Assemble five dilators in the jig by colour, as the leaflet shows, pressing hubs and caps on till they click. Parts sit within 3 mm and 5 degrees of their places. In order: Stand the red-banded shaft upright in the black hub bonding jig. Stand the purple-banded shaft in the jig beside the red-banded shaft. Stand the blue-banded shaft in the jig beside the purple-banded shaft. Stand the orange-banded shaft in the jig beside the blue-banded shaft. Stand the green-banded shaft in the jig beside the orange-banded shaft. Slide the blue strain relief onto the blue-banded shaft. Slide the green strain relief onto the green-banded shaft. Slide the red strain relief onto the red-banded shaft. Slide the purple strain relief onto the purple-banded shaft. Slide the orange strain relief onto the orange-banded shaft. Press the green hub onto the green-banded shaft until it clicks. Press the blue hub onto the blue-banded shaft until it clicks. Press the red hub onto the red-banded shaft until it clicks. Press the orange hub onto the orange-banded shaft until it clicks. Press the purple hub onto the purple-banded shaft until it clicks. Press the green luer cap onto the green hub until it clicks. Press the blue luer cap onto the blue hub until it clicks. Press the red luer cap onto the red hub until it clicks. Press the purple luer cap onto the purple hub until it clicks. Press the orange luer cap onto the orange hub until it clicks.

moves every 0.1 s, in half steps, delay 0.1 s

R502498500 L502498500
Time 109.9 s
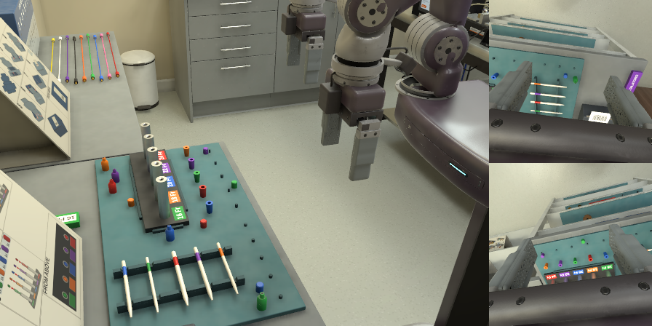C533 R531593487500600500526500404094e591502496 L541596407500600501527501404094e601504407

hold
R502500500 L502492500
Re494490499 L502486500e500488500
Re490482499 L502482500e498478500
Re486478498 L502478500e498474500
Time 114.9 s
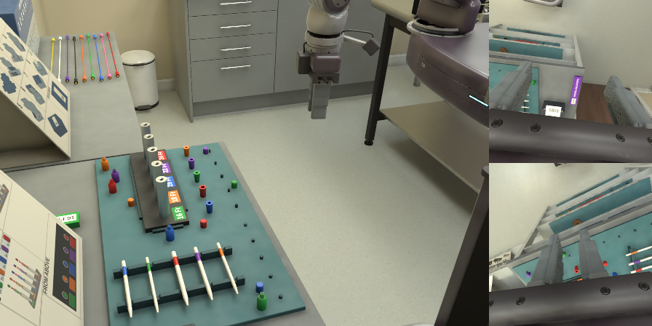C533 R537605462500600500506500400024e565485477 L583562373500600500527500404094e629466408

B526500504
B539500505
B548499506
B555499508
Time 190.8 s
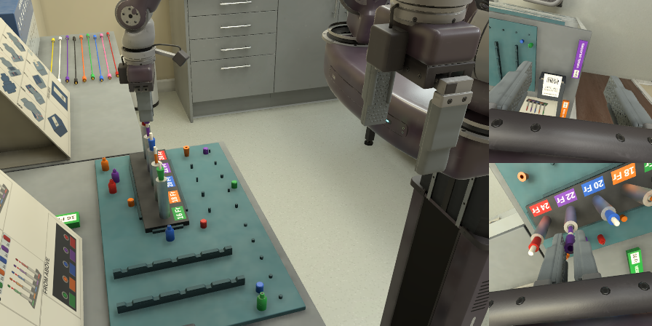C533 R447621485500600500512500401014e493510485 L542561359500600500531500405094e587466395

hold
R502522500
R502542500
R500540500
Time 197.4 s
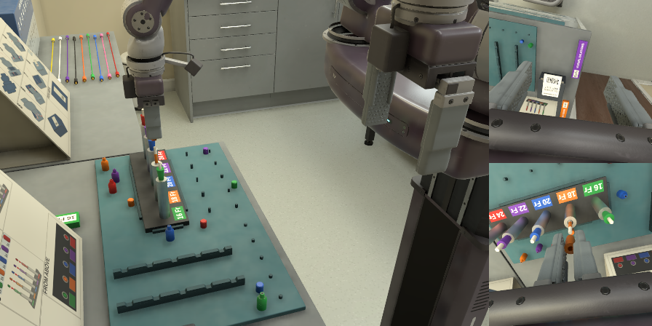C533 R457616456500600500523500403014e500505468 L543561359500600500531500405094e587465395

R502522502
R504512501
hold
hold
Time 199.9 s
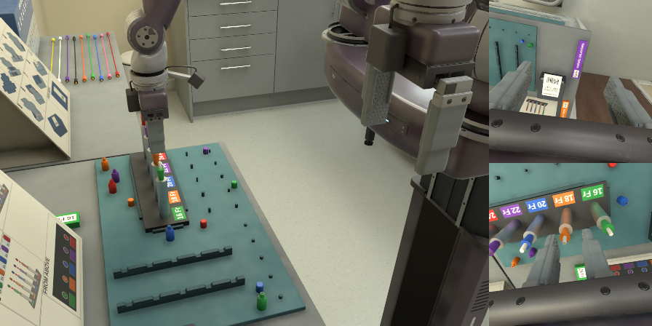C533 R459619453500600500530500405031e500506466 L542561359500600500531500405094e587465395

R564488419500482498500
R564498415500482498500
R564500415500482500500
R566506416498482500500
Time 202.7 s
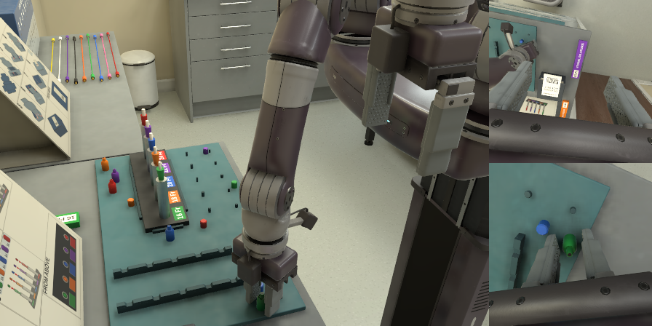C533 R511657386501600500574500433031e526539419 L542562358500600500531500405094e587465395

hold
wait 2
R499498504
hold
hold
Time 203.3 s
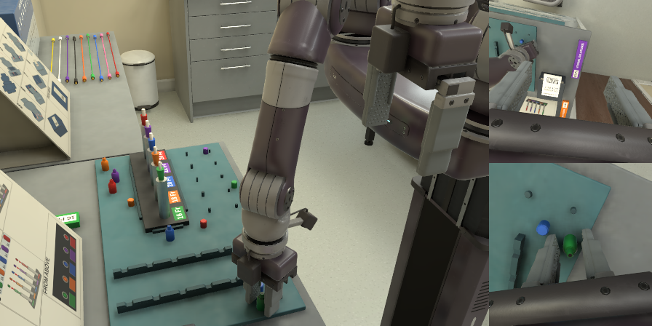C533 R511657386500600500574500433031e526539419 L543562358500600500531500405094e587465395

hold
R502498502500500500469
hold
hold
hold
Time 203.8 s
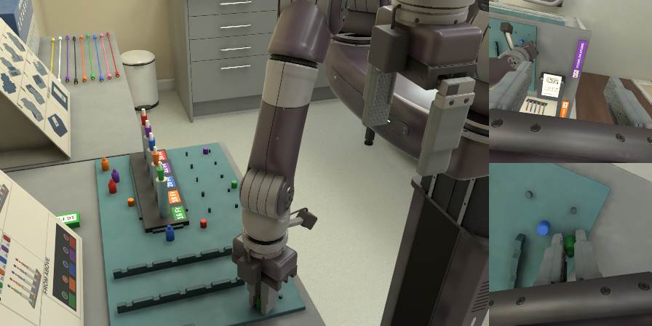C533 R511657386501600500574500433016e526539419 L543561358500600500531500405094e587465395

R494482509500502502500
R482454523500506500500
R467438543500508500500
R449440563500510500500
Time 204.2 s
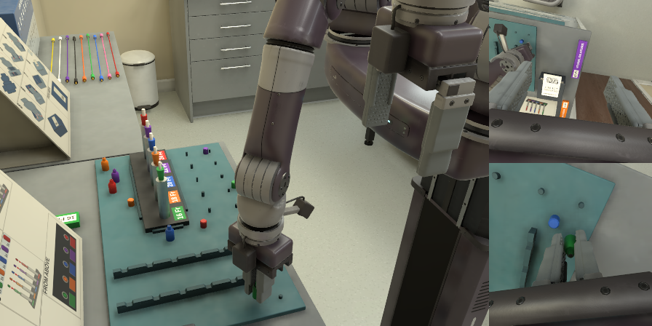C533 R508650389500600500572500431016e525534420 L543562358500600500531500405094e587465395

R439444575502512500500
R436448579502512500500
R435446578502512500500
R436446579502512500500
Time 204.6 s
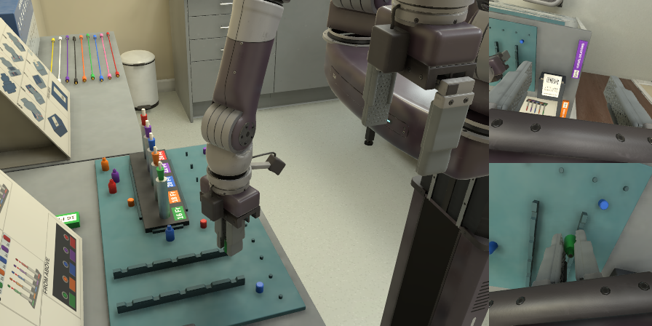C533 R495638404500600499566499425016e517521430 L542562358500600500531500405094e587465395

R436446579502512500500
R435446578502512500500
R435446578502512500500
R436446579502512500500
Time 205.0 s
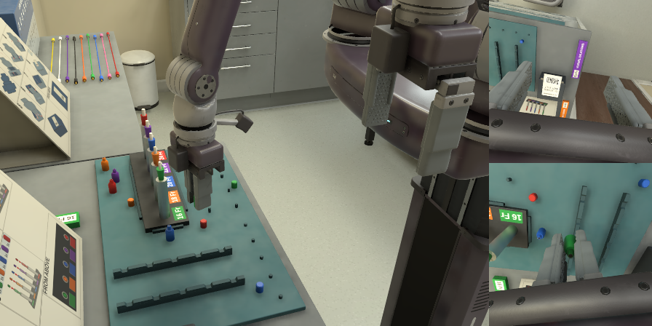C533 R480627420500600499559499420016e510511443 L543561358500600500531500405094e587465395

R436446579502512500500
R435446578502512500500
R444460570502512500500
R456484556502510500500
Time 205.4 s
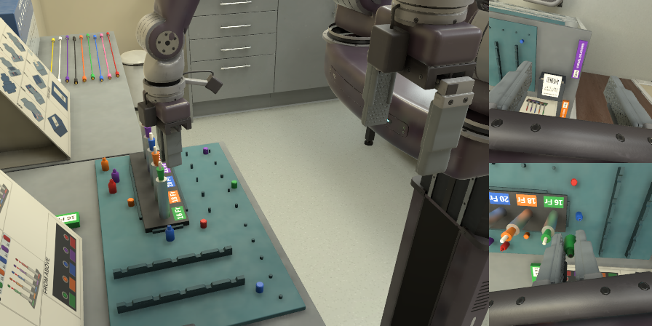C533 R466616436500600499552499415016e505504456 L542561359500600500531500405094e587465395

R472502534502506500500
R488504514502504500500
hold
hold
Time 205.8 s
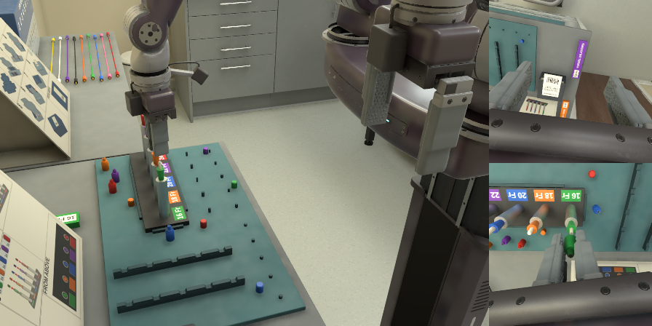C533 R461616442501600500548500412016e502505460 L542561359500600500531500405094e587465395

hold
hold
R502512502
R502526500
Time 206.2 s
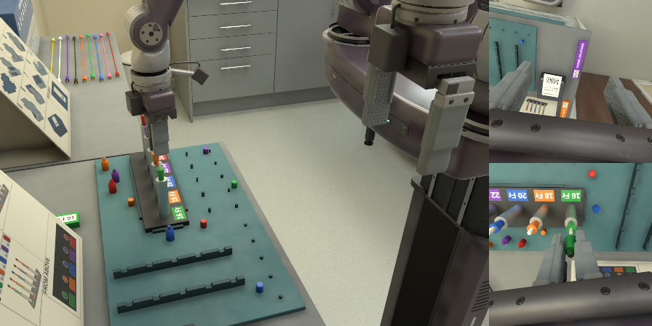C533 R461616442500600500548500412016e502504460 L543561359500600500531500405094e587465395

R502530500
R502522500
R502512502
hold
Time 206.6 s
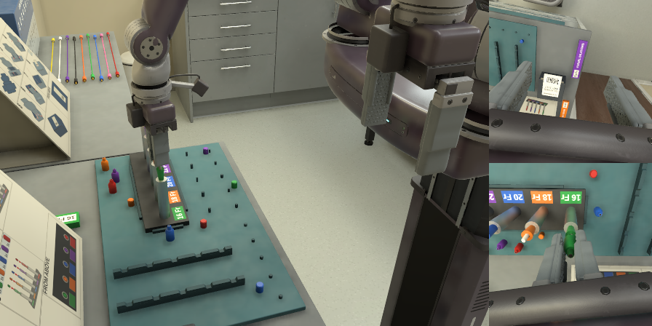C533 R461622442501600500548500412016e500508459 L542561358500600500531500405094e587465395

hold
hold
R502506500
R502512502
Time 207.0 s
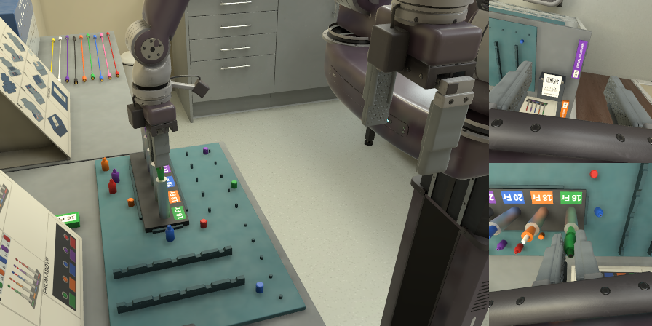C533 R461622442500600500548500412016e500509459 L543561359500600500531500405094e587465395

R502516502
R502516502
R504518503
R504520503
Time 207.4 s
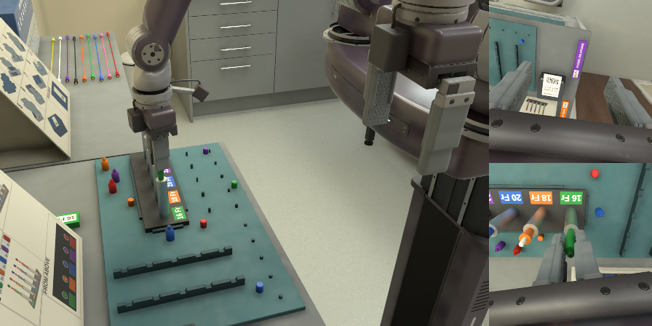C533 R461624442500600500548500412016e499510459 L543561359500600500531500405094e587465395

R502520502
R502516502
R502500502
R504486503
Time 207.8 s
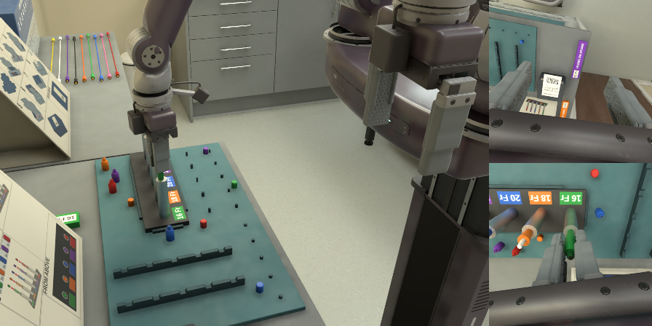C533 R461625442500600500548500412016e499511459 L543562359500600500531500405094e587465395

R504476503
R502476502
R504484503
hold
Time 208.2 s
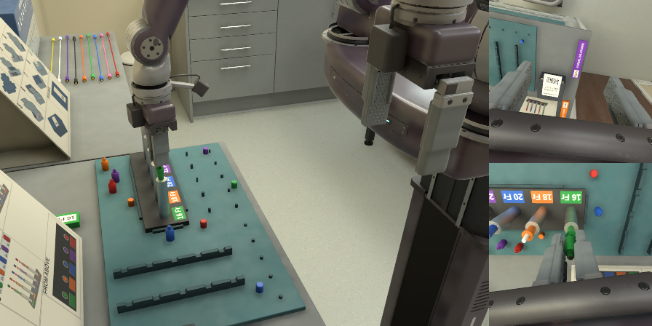C533 R461621442500600500548500412016e500508460 L542561359500600500531500405094e587466395

hold
hold
R502512502
R502524502
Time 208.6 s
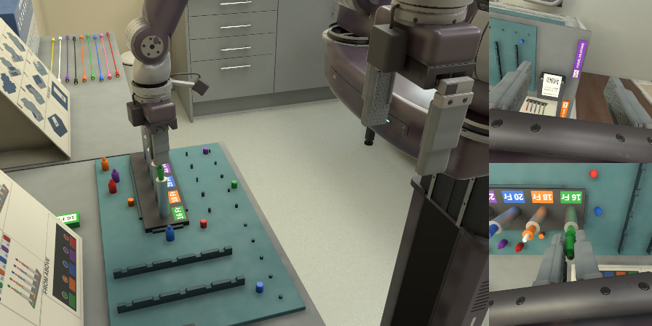C533 R461621442500600500548500412016e500508460 L542561358500600500531500405094e587465395

R502518502
hold
hold
hold
R502498502500500500515
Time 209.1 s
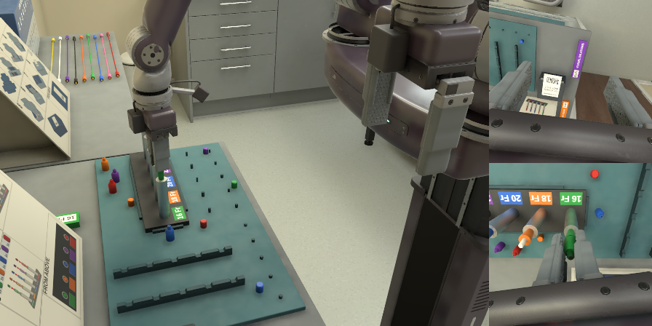C533 R461625442500600500548500412016e499511459 L542561358500600500531500405094e587465395

hold
hold
hold
R502488500500504500500
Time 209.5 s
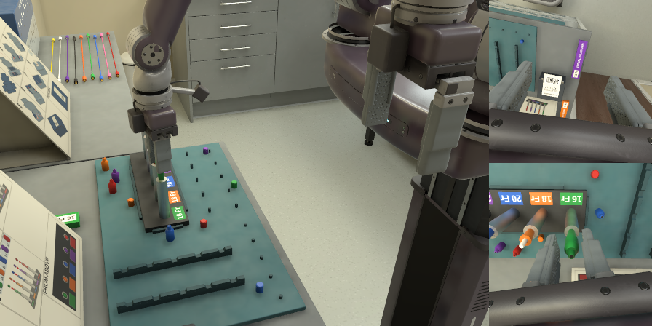C533 R461625443500600500548500412031e499511459 L542561359500600500531500405094e587465395

R502468500502516502500
R502456500502526502500
R504456501502532502500
R503460496502536502500
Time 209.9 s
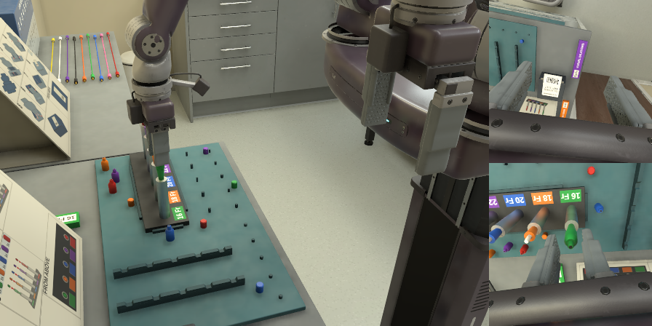C533 R461619442499600501538501408031e501506460 L542561359500600500531500405094e587465395

R503468492500538502500
R506478487500538502500
R507486479502538502500
R510494473502538502500
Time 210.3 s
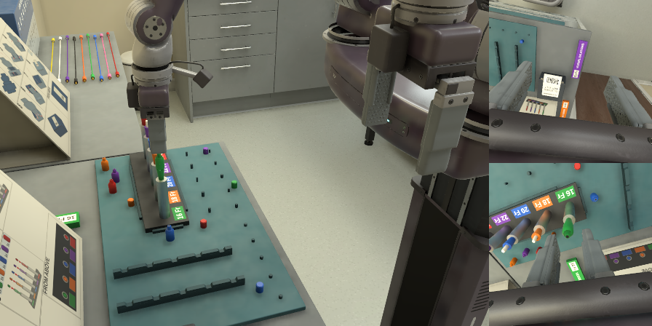C533 R462612441498600501511501401031e504502460 L542561359500600500531500405094e587465395

R511502469502538502500
R513512468500538502500
R513518468500538502500
R510522473500538502500
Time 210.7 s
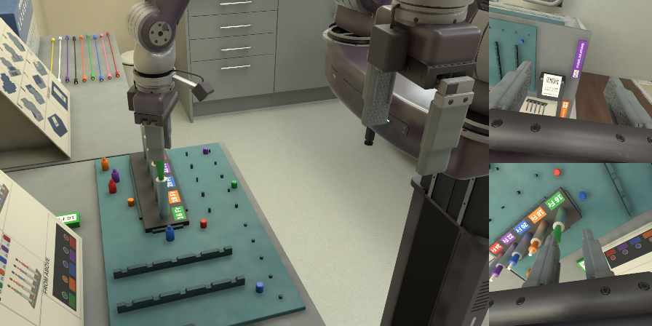C533 R464613434497600503482503402031e506503455 L542561358500600500531500405094e587465395

R510526477501538504500
R509530483501538504500
R506532489499538504500
R505536495500538502500
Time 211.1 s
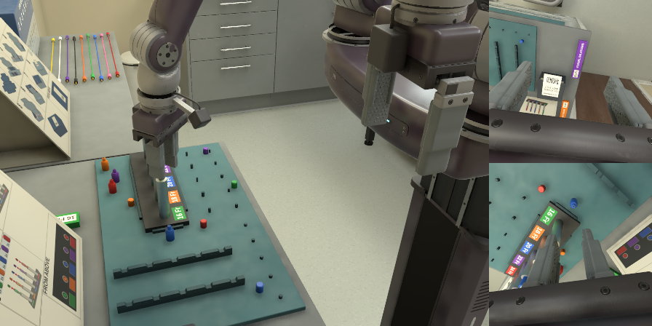C533 R466619428496600506455503411031e505508450 L542561358500600500531500405094e587465395

R502540498500536502500
R502544502499536504500
R501544504499538504500
R502544502501538504500
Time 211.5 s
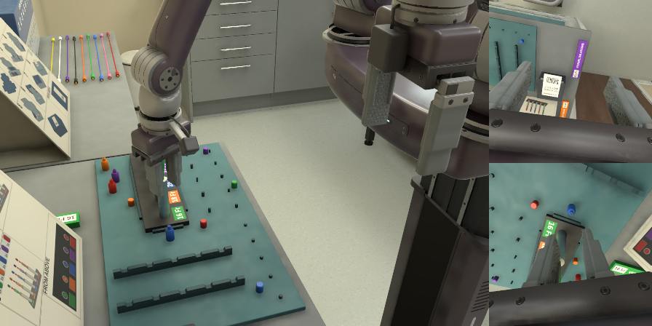C533 R466628428496600507432502427031e503515448 L542561358500600500531500405094e587465395

R502542502501538504500
R502542502499538504500
R502544502500538502500
R502542502500534502500
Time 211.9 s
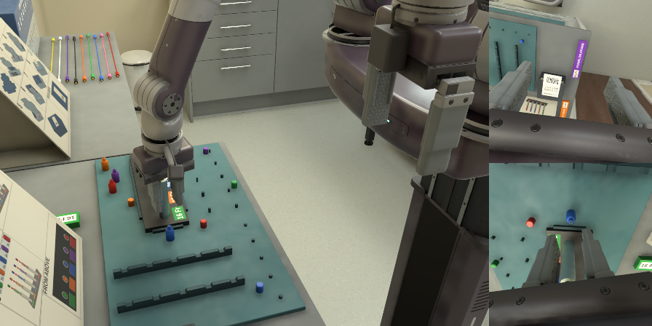C533 R466638428496600509413501450031e501523446 L543561358500600500531500405094e587465395

R502540502499528504500
R502528502500518502500
hold
R502500500
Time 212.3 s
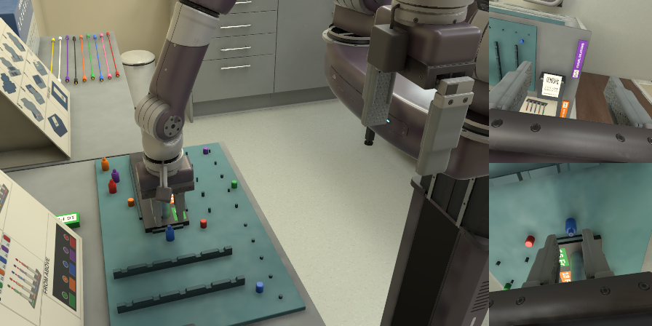C533 R466646428498599510405501469031e499531444 L542561358500600500531500405094e587465395

hold
hold
R500518502
R500538500
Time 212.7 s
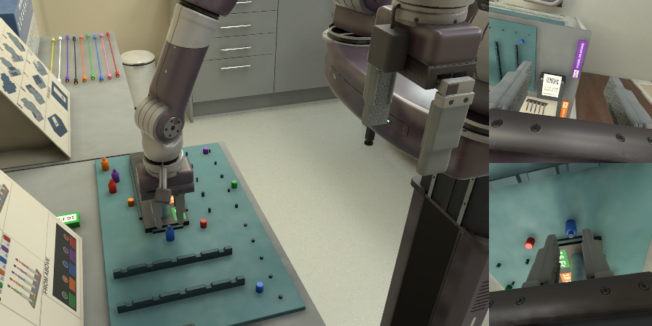C533 R466647428497599510405501470031e499531444 L543561358500600500531500405094e587465395

R502544500
R502538500500500502500
R502522502
hold
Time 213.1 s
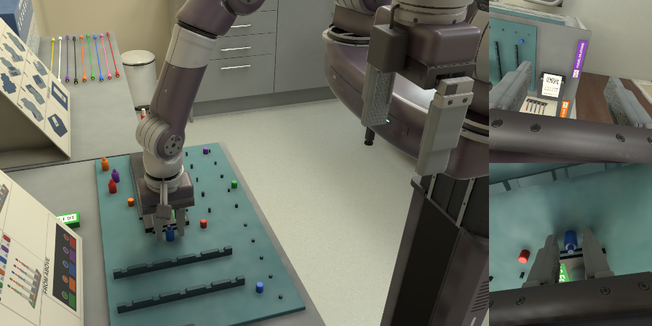C533 R466656428498599510405501470031e498539443 L542561358500600500531500405094e587465395

hold
hold
R500498500500500500469
hold
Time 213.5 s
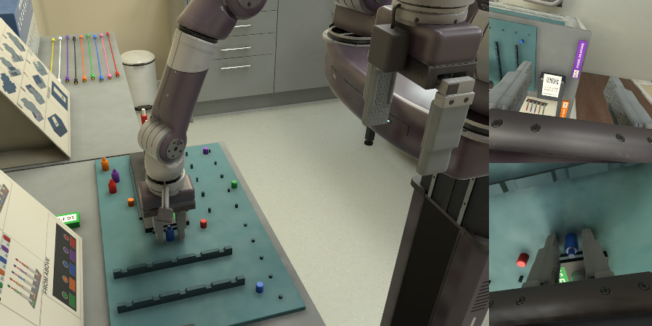C533 R466656428497599510405500470031e498540443 L543561358500600500531500405094e587465395

hold
hold
R502492502
R502460502500496500500
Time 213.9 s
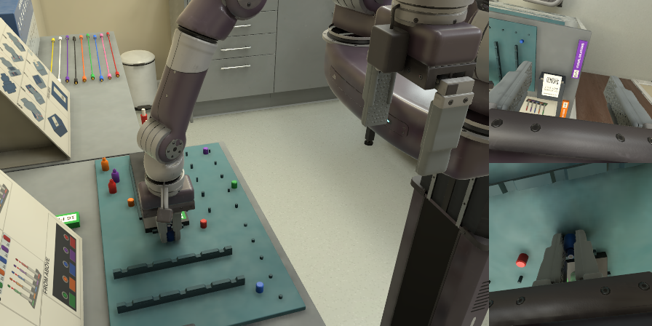C533 R466656428497599510405500470016e498540443 L542561358500600500531500405094e587465395

R502424502500492500500
R504400503500490500500
R504390503500490498500
R502388502502488498500
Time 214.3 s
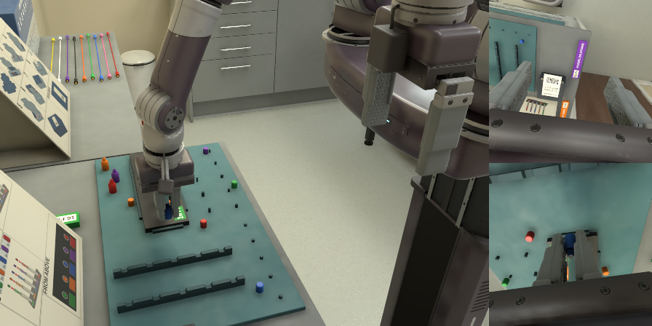C533 R466639428495599509407499464016e500527445 L542561358500600500531500405094e587465395

R499388504502486498500
R497394518502486498500
R492404537500486498500
R481434568500486498500
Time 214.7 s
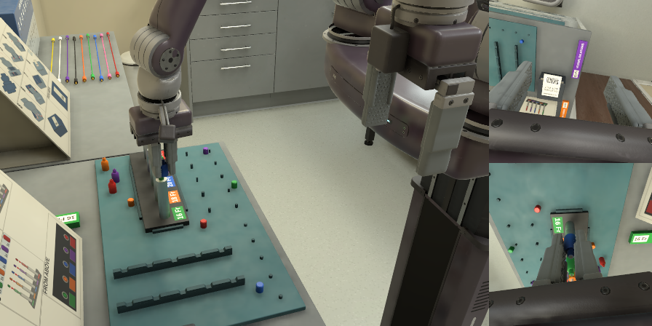C533 R465616430495599509411499455016e506509449 L542562358500600500531500405094e587465395

R472468595502486498500
R468492606502486498500
R468502608502486500500
R468506608502486500500
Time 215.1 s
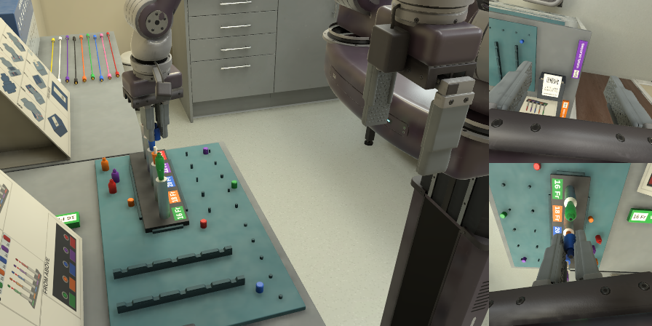C533 R459610449495600508416500446016e505501461 L542561359500600500531500405094e587465395

R469506604502488500500
R476518583502490500500
R484528558502490500500
R493520529
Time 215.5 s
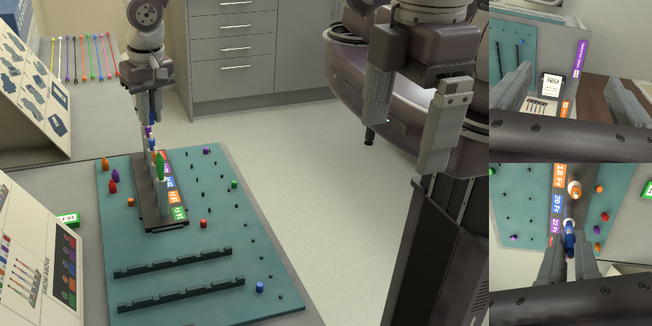C533 R453614469494600508421500439016e500502472 L542561359500600500531500405094e587465395

hold
hold
R504498501
hold
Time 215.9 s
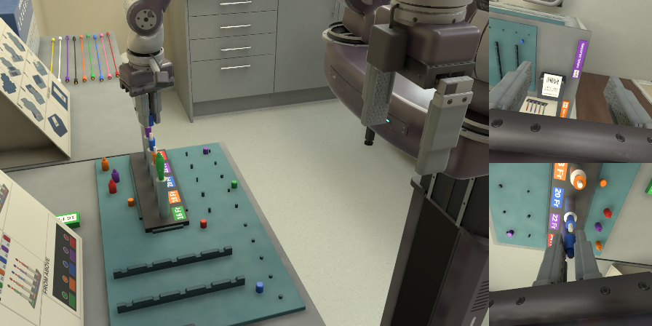C533 R452615471494599508422500437016e499504474 L542561359500600500531500405094e587465395

hold
R500514500
R500528500
R500530500
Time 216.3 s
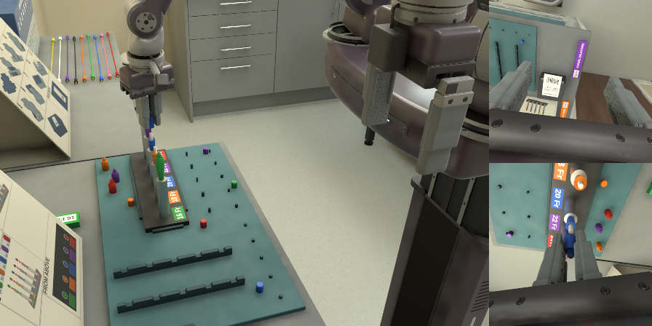C533 R452618471494599508422501437016e498505474 L542561359500600500531500405094e587465395

R502522500
hold
R502504502
hold
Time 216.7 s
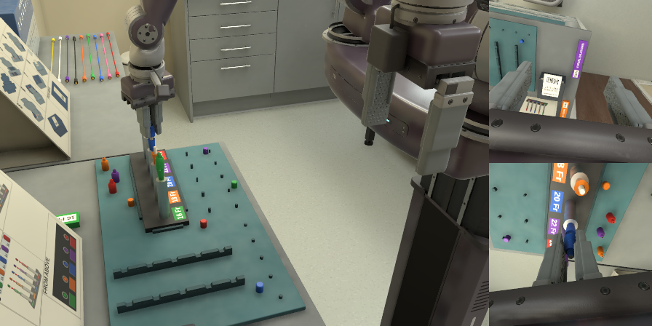C533 R452622471494599508422501437016e496509474 L542561359500600500531500405094e587465395

hold
hold
R502504500
R502512500
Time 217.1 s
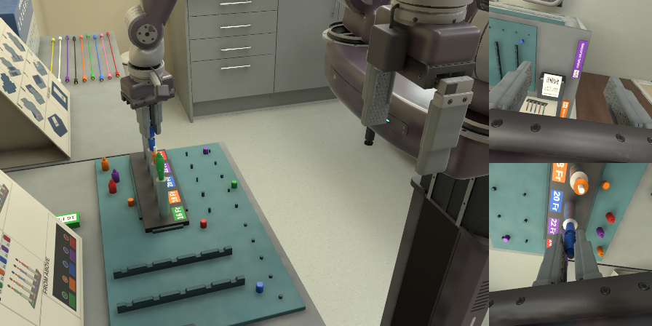C533 R451622471494599508422501437016e496509474 L542561359500600500531500405094e587465395

R502516502
R502516502
R504518503
R504522503
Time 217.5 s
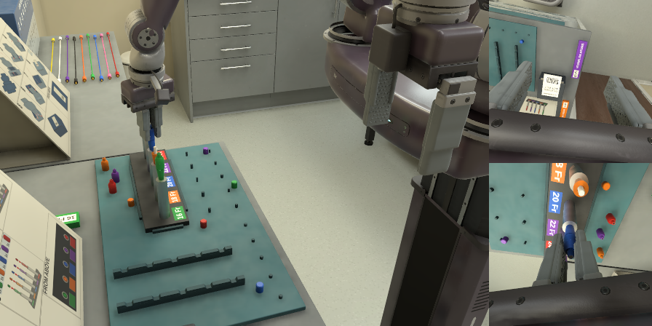C533 R451624471493599508422500437016e495510473 L543561358500600500531500405094e587465395

hold
R504516503
R504500503
R504488503
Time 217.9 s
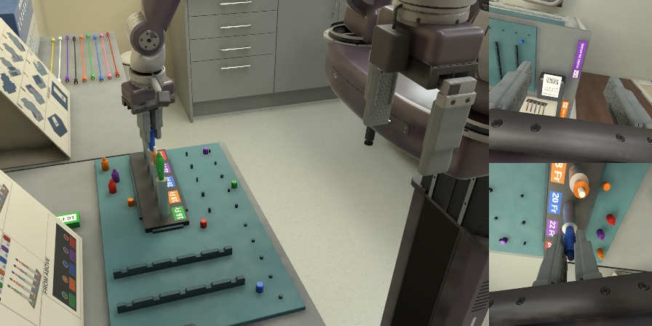C533 R452625471493599509422500437016e495511473 L543562359500600500531500405094e587465395

R502478502
R502476502500500500500
R504484501
R504492501
